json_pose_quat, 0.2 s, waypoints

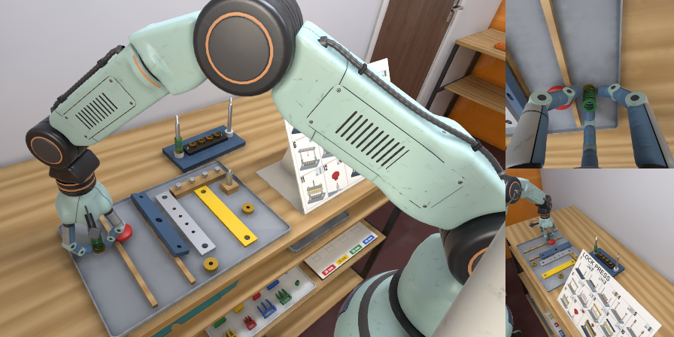R 480 370 34, 0 0 -100, 59 81 0, 30, tips 0 -23 146, 20 11 147, -20 11 147. Base. Camera -29 428 612, 57 -52 -64, -61 -79 9
{"arm": {"position": [0.480, 0.370, 0.034], "rotation": [0.000, -0.309, -0.951, 0.000], "gripper": 0.030, "thumb": [0.000, -0.023, 0.146], "index": [0.020, 0.011, 0.147], "middle": [-0.020, 0.011, 0.147]}, "base": [0.000, 0.000, 0.000]}

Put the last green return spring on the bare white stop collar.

{"arm": {"position": [0.481, 0.370, 0.030], "rotation": [0.000, -0.310, -0.951, 0.000], "middle": [-0.019, 0.011, 0.146]}}
